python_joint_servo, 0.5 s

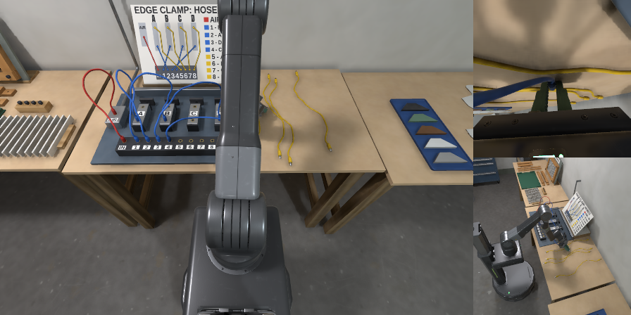R joints 2 59 101 -111 35 -27, 642 -118 836, 46 -55 -70, 77 64 0, 13. Torso joints 483. Base. Head 0 55. Camera -96 0 1514, 57 0 -82, 0 -100 0
arm.servo_j([0.040, 1.030, 1.756, -1.940, 0.603, -0.468])
arm.gripper.move(0.013)
torso.move(0.483)
base.move(0.000, 0.000, 0.000)
head.move(-0.001, 0.960)

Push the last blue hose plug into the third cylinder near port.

arm.gripper.move(0.000)
